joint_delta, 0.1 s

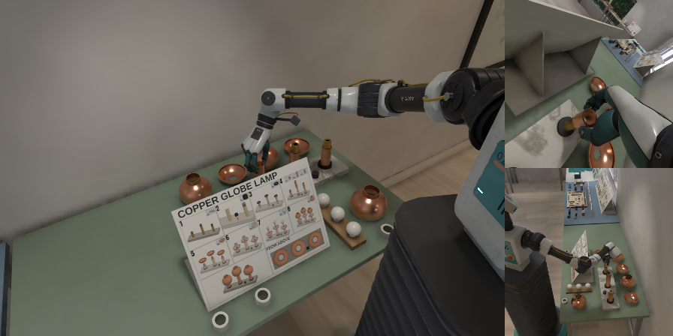R joints 6 62 72 95 -71 -68, 386 -550 156, 0 1 -100, 70 71 0, 31, tips 15 24 124, 24 70 125, 6 70 125, -10 43 56, -22 41 51. Torso joints 457. Base. Camera 446 305 857, -3 -77 -64, -100 8 -5

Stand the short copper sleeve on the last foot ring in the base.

R500495497496505494485t500508498i500497499m500496499r500500500l501499501 B500500500
